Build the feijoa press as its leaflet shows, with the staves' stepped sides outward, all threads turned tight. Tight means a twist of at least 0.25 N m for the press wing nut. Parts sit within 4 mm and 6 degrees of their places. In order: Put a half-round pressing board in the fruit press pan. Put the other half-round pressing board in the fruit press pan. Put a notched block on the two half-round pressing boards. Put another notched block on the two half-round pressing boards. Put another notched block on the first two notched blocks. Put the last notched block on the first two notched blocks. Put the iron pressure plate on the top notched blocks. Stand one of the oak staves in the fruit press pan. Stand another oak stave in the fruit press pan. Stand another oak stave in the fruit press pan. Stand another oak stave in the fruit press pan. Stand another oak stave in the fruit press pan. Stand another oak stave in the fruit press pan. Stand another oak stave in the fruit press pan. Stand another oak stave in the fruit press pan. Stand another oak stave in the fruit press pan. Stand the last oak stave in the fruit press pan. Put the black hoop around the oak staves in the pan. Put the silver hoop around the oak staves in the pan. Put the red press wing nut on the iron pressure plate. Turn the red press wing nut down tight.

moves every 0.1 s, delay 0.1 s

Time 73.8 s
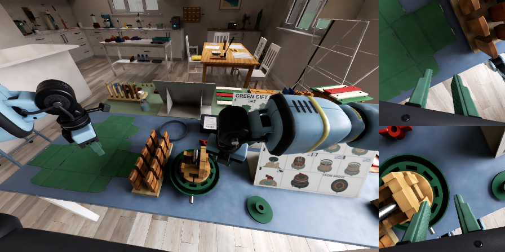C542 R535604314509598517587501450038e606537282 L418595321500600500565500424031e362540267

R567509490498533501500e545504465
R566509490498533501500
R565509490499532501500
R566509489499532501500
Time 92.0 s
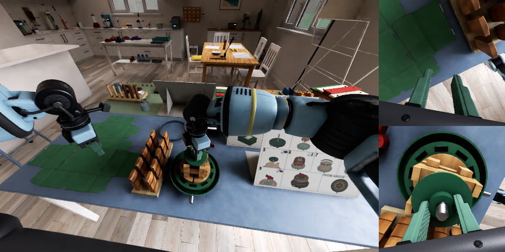C542 R505607326500600499537499407040e574540294 L418595321500600500565500424031e362540267

hold
R500500500
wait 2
R500490500 L507503501500506500515
R503478499500499500500 L516508502500514500500
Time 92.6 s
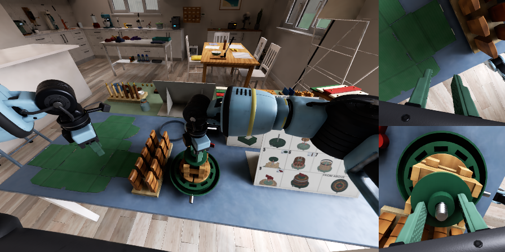C542 R505606326500600499537499407050e574539294 L419595321500600500563500422039e363540268

R515466496500493500500 L531515503500526500500
R530461492500486500500 L543521504500535500500
R548473487500478500500 L548523504500540500500
R560490484500472500500 L546522504500539500500e529503534
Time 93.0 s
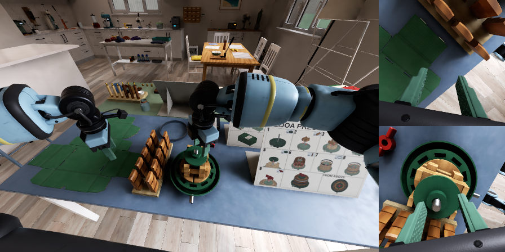C542 R514593323500600500550500413050e587532290 L432602323500600500527500404046e371541280

R566500482500469500500 L536517503501530500500e523501525
R566502481500468500500 L523510502501519500500
R566503480499469499500e556504462 L510506500500509499500
R565502480499469499500e550504459 L503502500500503499500
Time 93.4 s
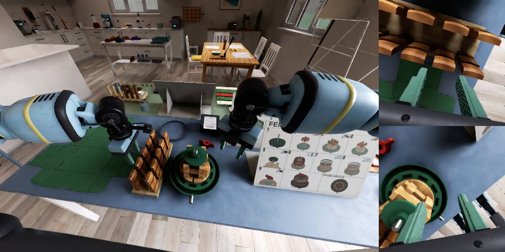C542 R541593315499600500583501445050e612534276 L446609324499600500488500401046e378542288

R565502481500468499500e546506455
R566503481500468499500e543509451
R566503482499469499500e538509449
R566503481499469499500e533509446
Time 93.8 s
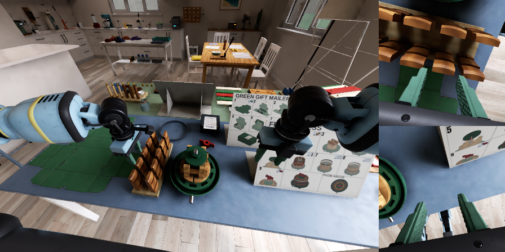C542 R573593306500600500600500494050e631536255 L446608323500600500487500401046e378542288

R564500482500469500500e526507447
R559502483499471500500
R545503487499478499500
R529501492500485499500
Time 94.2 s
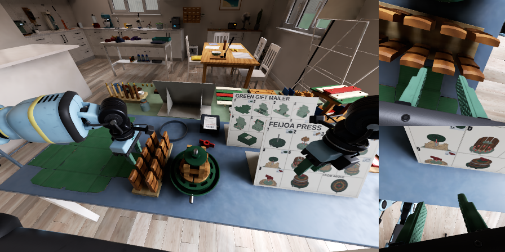C542 R598595299499600500594501533050e640540235 L446609324500600500487500401046e378542288

R514500496
hold
hold
hold
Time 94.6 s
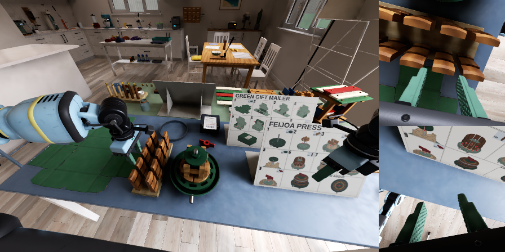C542 R601595298500600500592500539050e641541232 L446609324500600500487500401046e378542288

hold
L500504500
R500500500500499500500 L500511499
L500519498
R500500500500500500500 L501524498
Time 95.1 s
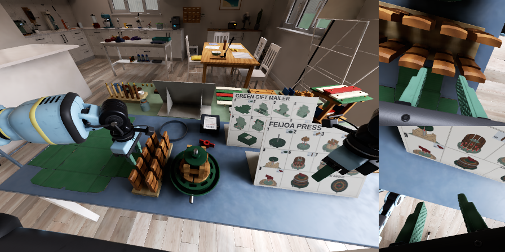C542 R601595298500600500592500540050e641541232 L446612323500600500487500401046e378544288

L501522499
L500515500
L500507500
hold
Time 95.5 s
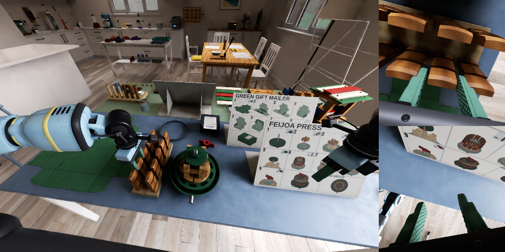C542 R601595298500600500592500540050e641541232 L446620323500600500487500401046e379547289

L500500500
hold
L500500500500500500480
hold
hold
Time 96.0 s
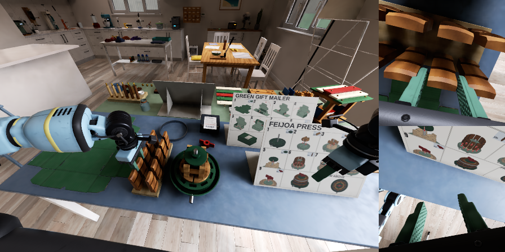C542 R601595298500600500592500540050e641541232 L446620323500600500487500401039e379547289

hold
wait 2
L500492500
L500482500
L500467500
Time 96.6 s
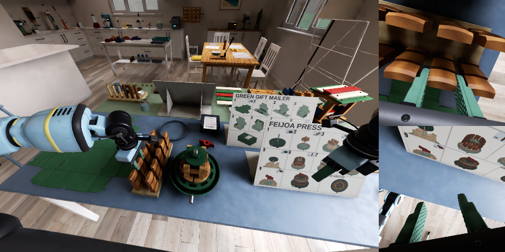C542 R601595298500600500592500540050e641541232 L446617323500600500487500401039e379546288

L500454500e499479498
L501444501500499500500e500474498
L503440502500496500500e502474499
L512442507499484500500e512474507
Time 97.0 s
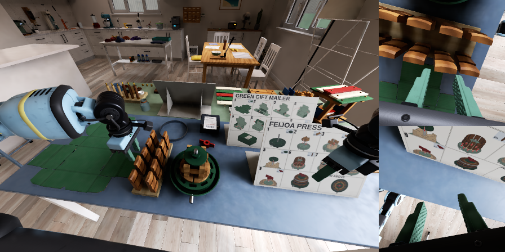C542 R601595298500600500592500540050e641541232 L447594324500600501490501401026e378536287

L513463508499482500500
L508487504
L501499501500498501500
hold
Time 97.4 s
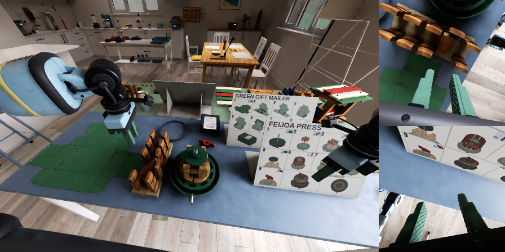C542 R601595298500600500592500540050e641541232 L450584325500600500506500400026e381532289

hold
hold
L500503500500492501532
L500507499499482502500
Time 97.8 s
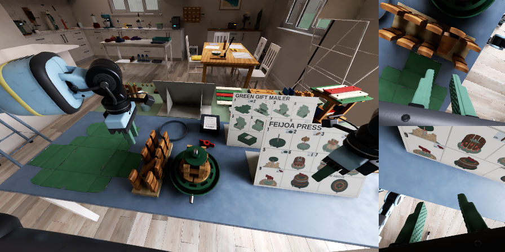C542 R601595298500600500592500540050e641541232 L450585326499600500515500401033e382532290

L500513499498469503500
L499517499498457504500
L500520498497449505500e507502506
L501520497496447505500e507502506
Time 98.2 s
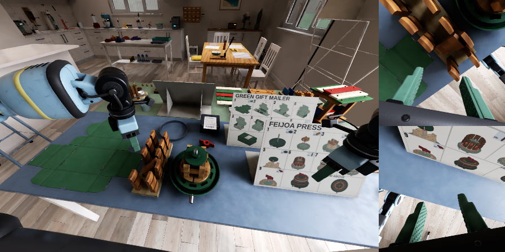C542 R601595298500600500592500540050e641541232 L450591325494600495564500423058e384533292

L501521497495446504500e505506505
L501521497494446503500e502509503
L502520497493446501500e498510500
L503521497494447500500e493509496
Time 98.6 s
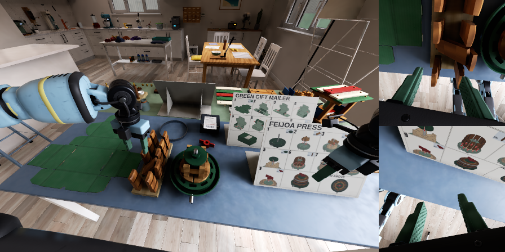C542 R601594298500600500592500540050e641541232 L450600324499599483600500493058e385536293

L503521498494446499500e491510494
L504520499494446498500e487511491
L504521500494446496500e484512488
L504520501496447495500e482511485
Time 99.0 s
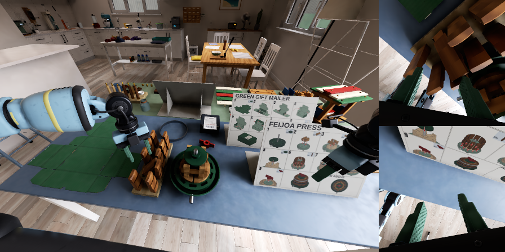C542 R601595298500600500592500540050e641541232 L452609323517597481574500567058e380541290

L503518502497448495500e484508485
L503519502497451495500
L502514502498463496500
L501509501499476497500
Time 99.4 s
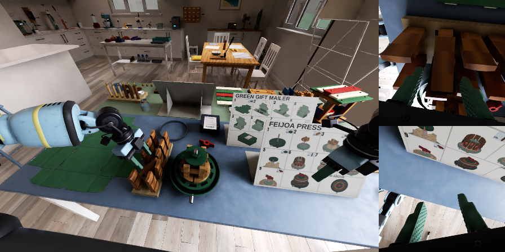C542 R601595298500600500592500540050e641541232 L453617324533594496512500599058e374544284

L501504501500488498500
hold
hold
L501502499500501501500
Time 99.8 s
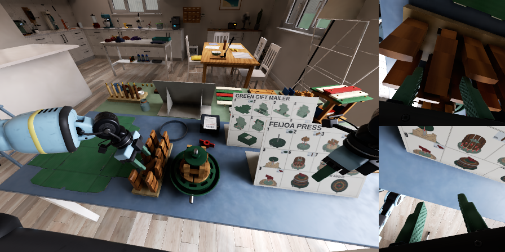C542 R601595298500600500592500540050e641541232 L454618324534594498505500600058e373545283

L502505499499503501500
L503507499499504501500
L503506499499503501500
L502503500
